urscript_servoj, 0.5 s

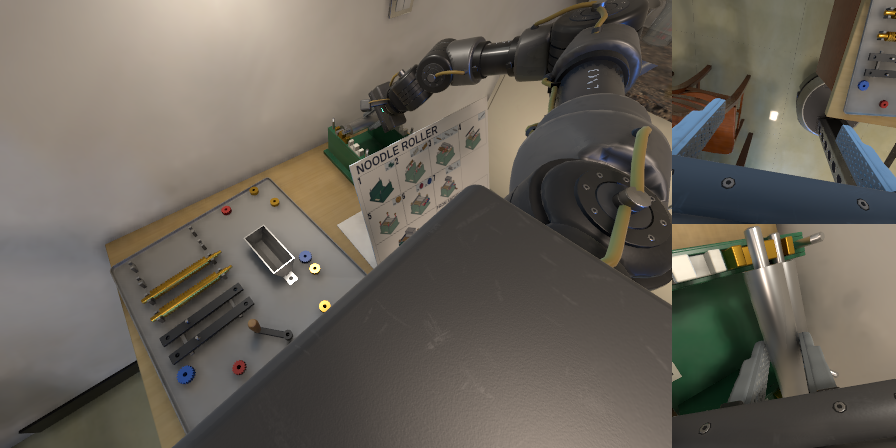R joints 98 77 -122 93 -29 -14 19, 570 -605 146, 62 -9 -78, 77 -11 63, 30. L joints 151 50 -135 118 -80 34 136, 420 399 396, 0 0 -100, -17 -98 0, 110. Torso joints 805. Base. Head -42 56. Camera 103 -48 668, 42 -37 -83, -67 -74 0
servoj([1.7061, 1.3374, -2.1356, 1.6154, -0.5037, -0.2492, 0.3389]) # right
rq_move(185) # right
servoj([2.6290, 0.8803, -2.3501, 2.0541, -1.4000, 0.5875, 2.3660]) # left
rq_move(0) # left
set_torso([0.805])
set_base([0.000, 0.000, 0.0000])
set_head([-0.7330, 0.9774])

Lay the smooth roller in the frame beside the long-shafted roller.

servoj([1.6932, 1.3305, -2.1361, 1.6075, -0.4874, -0.2597, 0.3424]) # right
rq_move(255) # right
servoj([2.6297, 0.8819, -2.3507, 2.0548, -1.4004, 0.5868, 2.3653]) # left
set_base([0.000, 0.000, 0.0001])
